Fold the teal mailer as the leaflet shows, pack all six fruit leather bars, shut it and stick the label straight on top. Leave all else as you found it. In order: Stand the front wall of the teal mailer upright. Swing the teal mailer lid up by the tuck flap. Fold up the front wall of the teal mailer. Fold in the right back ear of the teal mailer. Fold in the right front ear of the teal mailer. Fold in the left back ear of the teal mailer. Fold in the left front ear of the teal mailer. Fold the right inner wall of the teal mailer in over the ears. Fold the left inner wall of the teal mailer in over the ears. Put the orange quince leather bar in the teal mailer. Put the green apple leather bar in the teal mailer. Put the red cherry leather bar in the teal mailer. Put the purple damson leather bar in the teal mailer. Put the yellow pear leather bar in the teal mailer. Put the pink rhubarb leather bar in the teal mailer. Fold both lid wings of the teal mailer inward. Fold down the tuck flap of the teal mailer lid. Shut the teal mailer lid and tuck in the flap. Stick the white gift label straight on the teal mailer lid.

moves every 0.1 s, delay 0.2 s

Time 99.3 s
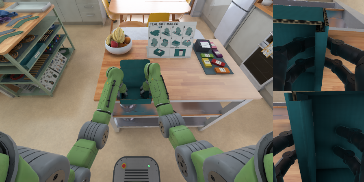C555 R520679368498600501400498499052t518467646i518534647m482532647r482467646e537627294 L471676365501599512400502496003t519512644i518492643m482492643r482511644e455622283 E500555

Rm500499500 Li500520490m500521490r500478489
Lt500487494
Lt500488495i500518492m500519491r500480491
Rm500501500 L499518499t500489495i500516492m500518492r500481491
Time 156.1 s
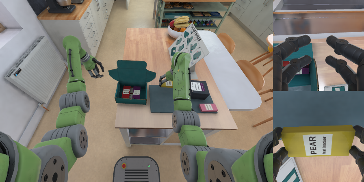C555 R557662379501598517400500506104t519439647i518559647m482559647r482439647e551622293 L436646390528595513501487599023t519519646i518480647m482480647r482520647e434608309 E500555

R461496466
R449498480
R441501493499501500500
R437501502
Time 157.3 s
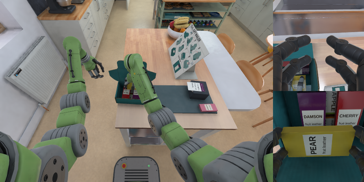C555 R494659372502599517400501508104t519439647i518559647m482559647r482439647e526619294 L436647390528595513501486599023t519519646i518480647m482480647r482520647e435609310 E500555

R502526507
R503518502t500515501i500475501m500475501r500527501
R503509499t500505501i500492501m500491501r500509501
Rt500499500i500501500m500501500r500499500
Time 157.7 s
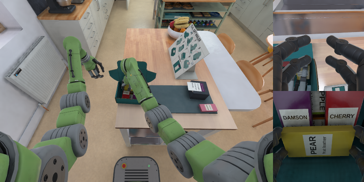C555 R491670376502599517400501508104t519439647i518559647m482559647r482439647e523620296 L436647390528595513501487599023t519519646i518480647m482480647r482520647e435609309 E500555

Rt500499500i500501500m500501500r500499500
R501499499t500499500i500502500m500502500r500498500
Rt500498500i500502500m500502500r500498500
Rt500496500i500503500m500503500r500496500
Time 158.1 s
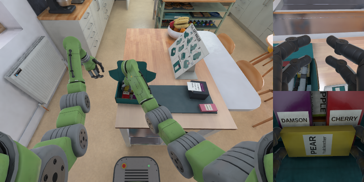C555 R491671376501598518400500508108t519437647i518561647m482561647r482437647e523621296 L436647390528595513501486599023t519519646i518480647m482480647r482520647e434609310 E500555

Ri500503500m500503500r500497500
Ri500503500m500503500r500499500
Rt500500499
Rt500501500
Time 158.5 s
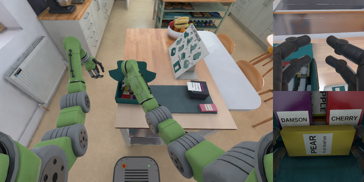C555 R491671376501598518400500508115t519433647i518564647m482564647r482434647e523621296 L436647390528595513501487599023t519519646i518480647m482480647r482520647e434609310 E500555

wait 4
R502499498
hold
hold
hold
R501484497
R504469494
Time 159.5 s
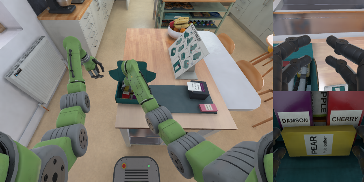C555 R491671376501598518400500508116t519434647i518566647m482566647r482434647e523621296 L436647390528595513501486599023t519519646i518480647m482480647r482520647e434609310 E500555

R519468490499499500500
R537477486498499500500
R553487484498499500500
R564494483498499500500i500501500m500501500r500499500
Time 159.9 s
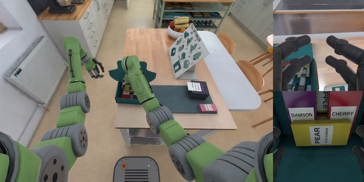C555 R494662374501598518400500507116t519434647i518566647m482566647r482434647e525620295 L436647390528595513501487599023t519519646i518480647m482480647r482520647e435609309 E500555

R568499483497499500500
R568500483497499499500
R567500483497499499500
R566499483497499499500t500499500
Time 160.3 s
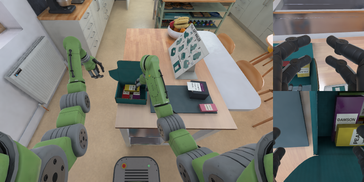C555 R518658368500599515400499506117t519434647i518567647m482567647r482433647e536624288 L436647390528595513501487599023t519519646i518480647m482480647r482520647e434609310 E500555

R567499483497499499500
R568500483497499499500
R568500483497498500500
R567499482497498500500r500499500
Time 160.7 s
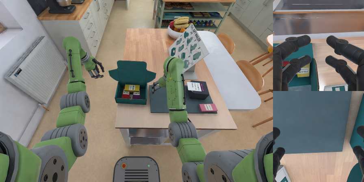C555 R547658361500599512400500504118t519433647i518567647m482567647r482433647e547625281 L436647390528595513501487599023t519519646i518480647m482480647r482520647e434609310 E500555

R567499483498499499500
R567500483498499499500
R567499482497499499500
R567499482497499499500i500501500m500501500
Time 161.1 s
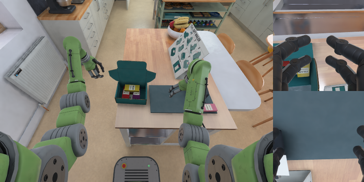C555 R575658354499600509400499502119t519433647i518567647m482567647r482432647e556623278 L436647390528595513501486599023t519519646i518480647m482480647r482520647e434609310 E500555

R567499483498499499500
R565500483498499499500
R557505485498499499500
R545512488
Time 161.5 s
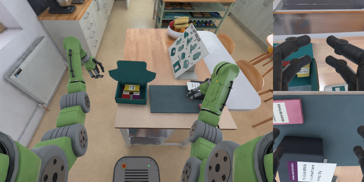C555 R600658347499600506400499500119t519433647i518568647m482568646r482432647e568620279 L436647390528595513501486599023t519519646i518480647m482480647r482520647e434609310 E500555

R526521492
R509525496
R500517498
R499506499
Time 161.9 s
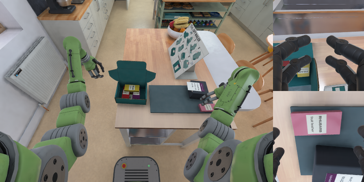C555 R622664342499600503400499499120t519433647i518568647m482568646r482432647e576619281 L435647390528595513501486599023t519519646i518480647m482480647r482520647e433609310 E500555

hold
hold
hold
hold
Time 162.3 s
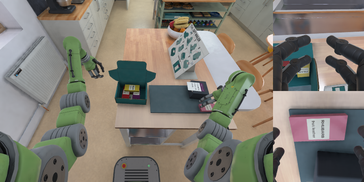C555 R623668342499600504400500499120t519433647i518568647m482568646r482432647e576621280 L436647390528595513501486599023t519519646i518480647m482480647r482520647e434609310 E500555

R499499499
R498499499
hold
hold
hold
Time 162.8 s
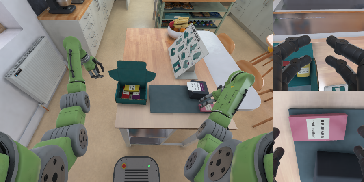C555 R623668342500600504400500499120t519433647i518568647m482568646r482432647e576621280 L435647390528595513501486599023t519519646i518480647m482480647r482520647e434609310 E500555

R500511498e500509501 Le500503503
R500522497
R499526497
R500521499
R500514499
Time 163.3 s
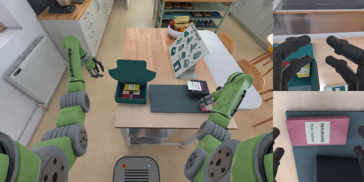C555 R623671341499600503400499499120t519433647i518568647m482568646r482432647e575623280 L436645390528595513501487599023t519519646i518480647m482480647r482520647e434608310 E500555

hold
hold
hold
hold
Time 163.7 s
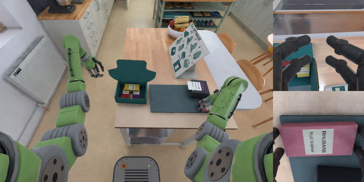C555 R623678341499600503400500499120t519433647i518568647m482568646r482432647e575625279 L435645390528595513501486599023t519519646i518480647m482480647r482520647e434608310 E500555

R499499499t500505500i500495500m500495500r500505500
Ri500490500r500510500
Ri500495500m500495500r500505500
Ri500496500m500495500r500504500
Rt500501500i500501500m500495500r500499500
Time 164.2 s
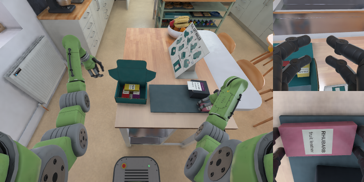C555 R623678341500600504400500499111t519436647i518563647m482564647r482437647e575625279 L435645390528595513501487599023t519519646i518480647m482480647r482520647e434608310 E500555

Rt500502500m500499500
Rt500499499i500499500m500498500r500502500
Rt500508501i500485502m500486502r500515502
Rt500517502i500472502m500472502r500528502
Rt500524502i500464500m500463500r500537500
R500491499
R500477499
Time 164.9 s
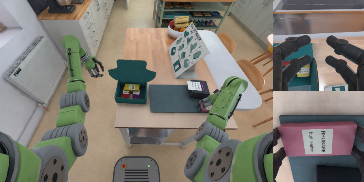C555 R623678341500600504400500499105t519439647i518559647m482560647r482439647e575625279 L435645390528595513501486599023t519519646i518480647m482480647r482520647e434608310 E500555

R500466499
R499463498
R499472498
R499486499
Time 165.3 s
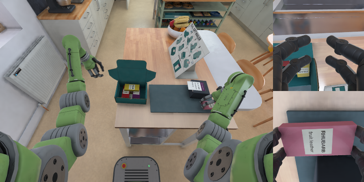C555 R623668341500600504400500499104t519439647i518559647m482559647r482439647e575623279 L435645390528595513501487599023t519519646i518480647m482480647r482520647e434608310 E500555

hold
R500499499
hold
R498493499
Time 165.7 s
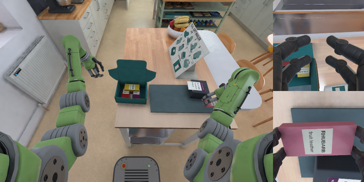C555 R623663341500600504400500499104t519439647i518559647m482559647r482439647e576619280 L436645390528595513501486599023t519519646i518480647m482480647r482520647e434608310 E500555

R494481500
R480478502
R459485505
R444494508499501500500
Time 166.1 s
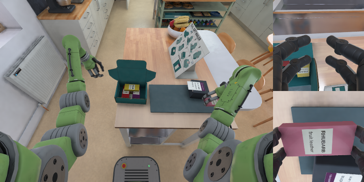C555 R621658342500600504400500499104t519439647i518559647m482559647r482439647e576618280 L435645390528595513501487599023t519519646i518480647m482480647r482520647e433608310 E500555

R437497509e472501495 Le500500501
R436499509500501501500e473499494 Le500501501
R437500509500501501500
R437500509500501501500e477500498 Le500501501
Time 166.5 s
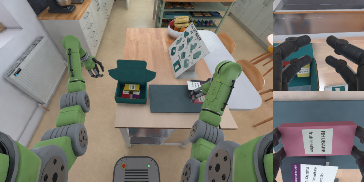C555 R598656345500600504400500500104t519439647i518559647m482559647r482439647e566619278 L436645390528595513501487599023t519519646i518480647m482480647r482520647e434609310 E500555

R436500510500501501500
R437500509500501501500
R437500509500501501500
R437500509500502501500
